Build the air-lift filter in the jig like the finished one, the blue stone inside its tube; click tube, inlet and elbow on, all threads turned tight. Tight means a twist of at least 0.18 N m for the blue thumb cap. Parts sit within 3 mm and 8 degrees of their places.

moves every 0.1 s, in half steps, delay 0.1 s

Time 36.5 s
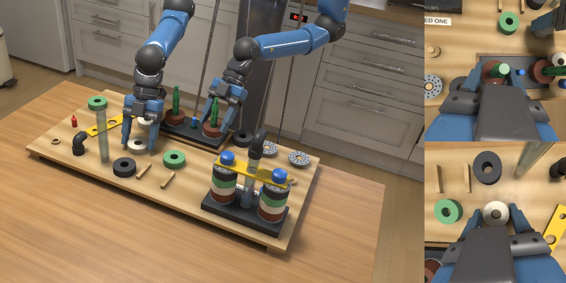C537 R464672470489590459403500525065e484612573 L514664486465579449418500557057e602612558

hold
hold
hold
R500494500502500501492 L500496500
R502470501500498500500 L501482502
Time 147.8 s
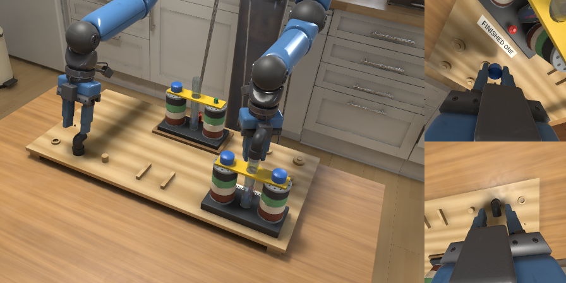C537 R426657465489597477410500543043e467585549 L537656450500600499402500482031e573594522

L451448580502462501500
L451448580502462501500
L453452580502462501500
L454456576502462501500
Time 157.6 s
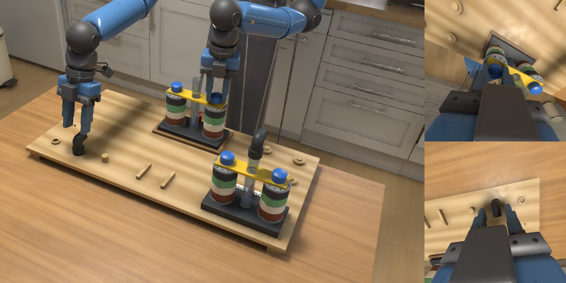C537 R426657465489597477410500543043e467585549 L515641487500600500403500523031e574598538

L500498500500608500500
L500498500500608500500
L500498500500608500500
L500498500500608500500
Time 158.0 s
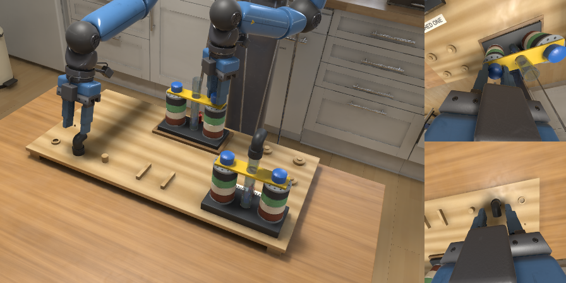C537 R426657465489597477410500543043e467585549 L515642487500600500451500587031e574598538

L500498500500608500500
L500498500500610500500
L500498500500610500500
L500498500500608500500
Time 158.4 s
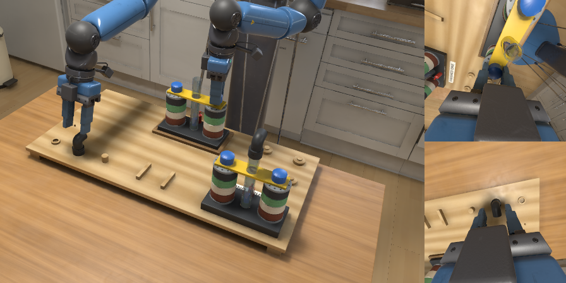C537 R426657465489597477410500543043e467585549 L515642487500600500531500595031e574598538

L500500500500608500500
L500500500500608500500
L500500500500608500500
L500500500500608500500
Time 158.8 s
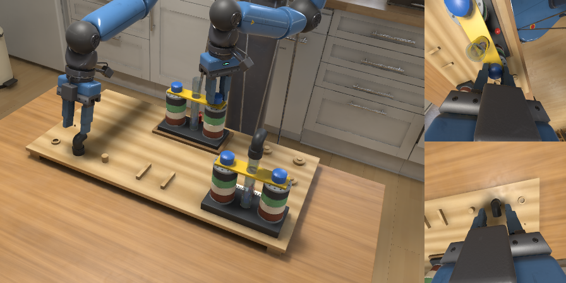C537 R426657465489597477410500543043e467585549 L515642487500600500591500542031e574598538

L500498500500608500500
L500498500500608500500
L500498500500602500510
L500498500500570500508
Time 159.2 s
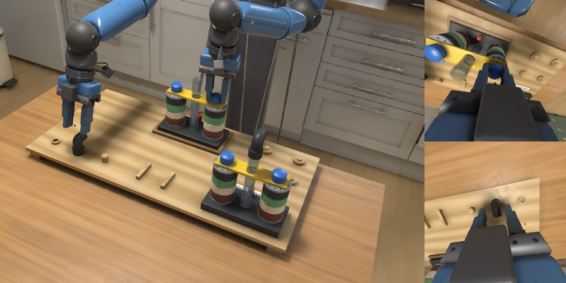C537 R426657465489597477410500543043e467585549 L515642487500600500593500462031e574598538

L500498500500536500500
L500498500500514500500
L502500501
hold
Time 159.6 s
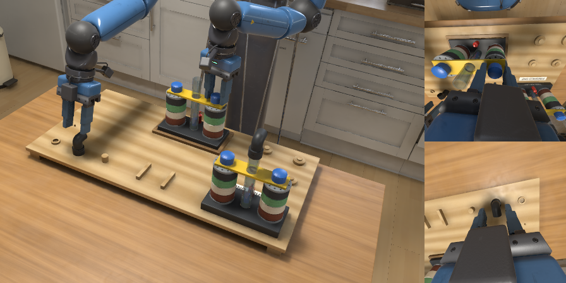C537 R426657465489597477410500543043e467585549 L515641487500600500580500440039e574598538

hold
L500500500
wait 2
L500500500500454500500
L500500500500408500500
L500498500500394500500
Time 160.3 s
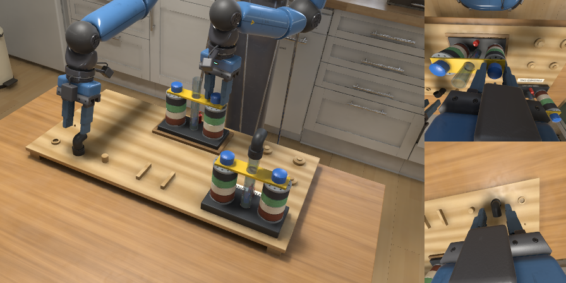C537 R426657465489597477410500543043e467585549 L515642487500600500588500452039e574598538

L500498500500392500500
L500500500500392500500
L500500500500392500500
L501500502500392500500
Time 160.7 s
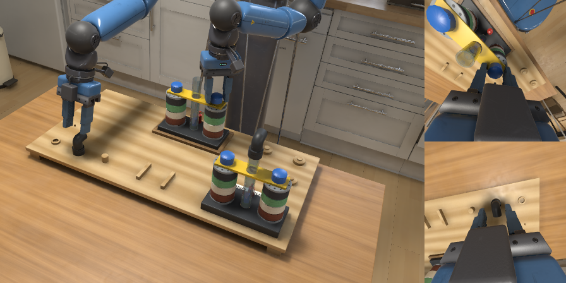C537 R426657465489597477410500543043e467585549 L515642486500600500595500531039e574598538

L501500502500392500500
L500500500500392500500
L500498500500392500500
L500498500500392500500
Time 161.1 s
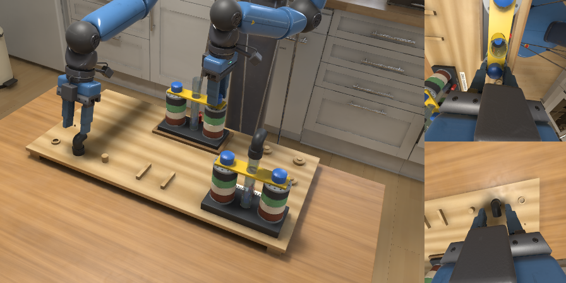C537 R426657465489597477410500543043e467585549 L515642487500600500541500591039e574598538

L500500500500392500500
L500500500500392500500
L500500500500392500500
L500500500500392500500
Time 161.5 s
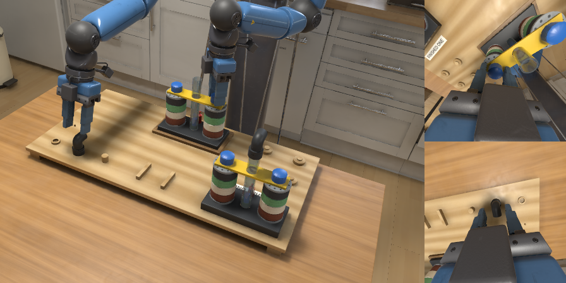C537 R426657465489597477410500543043e467585549 L515642486500600500461500592039e574598538

L500500500500392500500
L499498502500392500500
L501498502500392500500
L502500501500392500500
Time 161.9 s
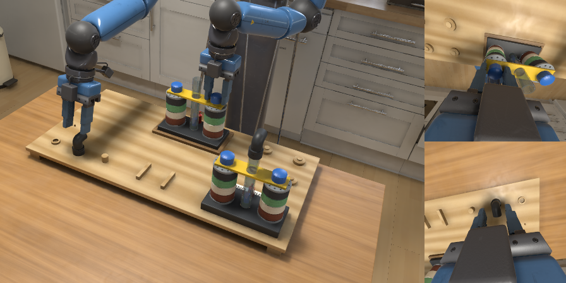C537 R426657465489597477410500543043e467585549 L515642486500600500410500544039e574598538

L500500500499392502500
L500500500499392502500
L500500500500392500500
L500500500500392500500
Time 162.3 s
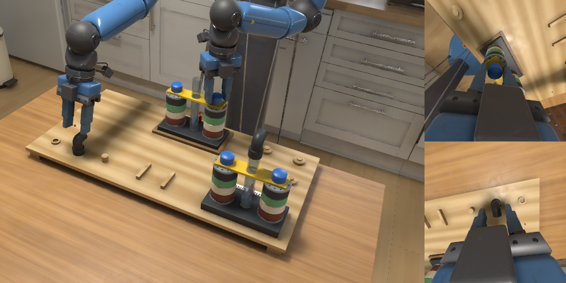C537 R426657465489597477410500543043e467585549 L515642487500600500411500454039e575598538

L500498500500392500500
L500498500500392500500
L500500500500392500500
L500500500500392500500
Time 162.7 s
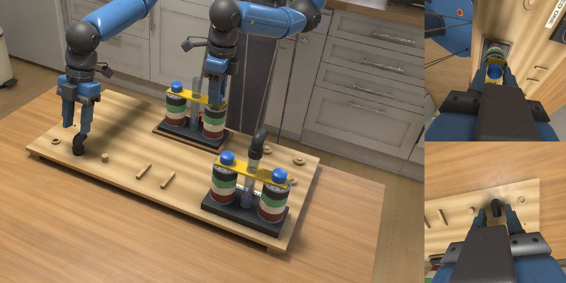C537 R426657465489597477410500543043e467585549 L515642487500600500474500404039e574598538

L500498500499398502488
L500498500499430502500
L501500502500464500500
hold
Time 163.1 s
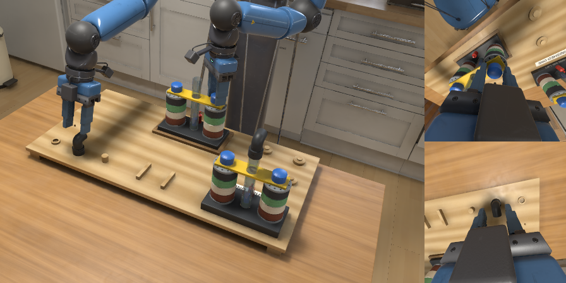C537 R426657465489597477410500543043e467585549 L515641486500600500542500409039e574598538

hold
hold
L500500500500500500494
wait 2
L500500500500546500500
L500500500500592500500
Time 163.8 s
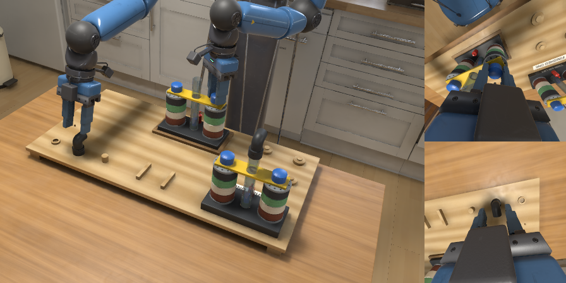C537 R426657465489597477410500543043e467585549 L515642487500600500548500412031e574598538

L500500500500606500500
L500500500500608500500
L500500500500608500500
L500500500500608500500
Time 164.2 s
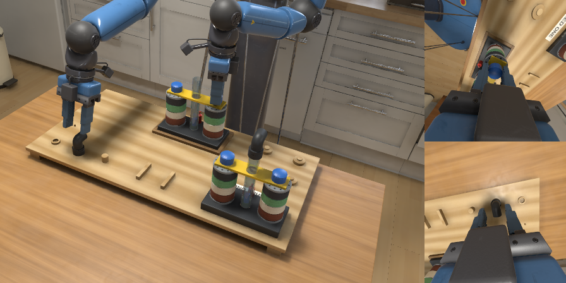C537 R426657465489597477410500543043e467585549 L515642487500600500485500401031e574598538

L500500500498608499500
L500500500498608499500
L500500500500608500500
L500500500500608500500
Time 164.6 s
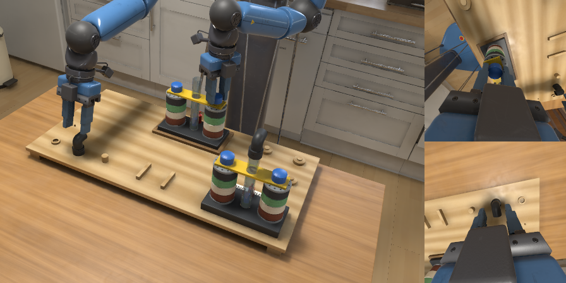C537 R426657465489597477410500543043e467585549 L515642487500600500412500453031e574598538

L500500500500608500500
L500500500500608500500
L500500500500608500500
L500500500500610500500
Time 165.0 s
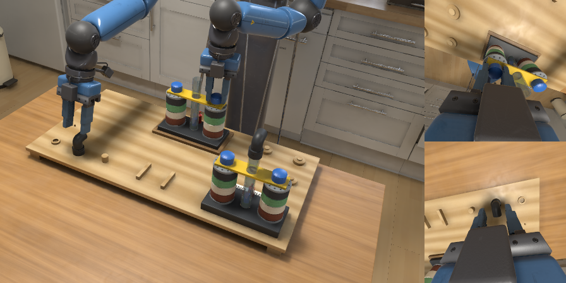C537 R426657465489597477410500543043e467585549 L515642487500600500403500523031e574598538

L500500500500610500500
L500500500500608500500
L500500500500608500500
L500500500500608500500
